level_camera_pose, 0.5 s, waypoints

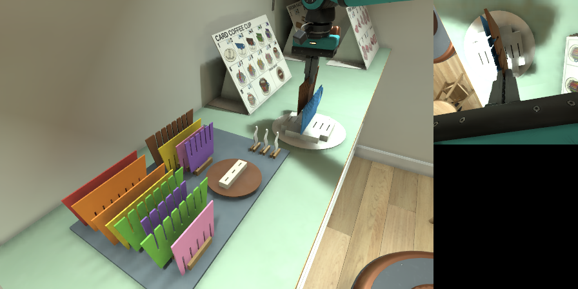R 256 292 732, 0 100 0, -84 0 54, 2. Camera 462, -3 57 82, 100 5 0
R564573433500600500416500554002

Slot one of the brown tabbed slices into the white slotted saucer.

R564585433500600500416500554000
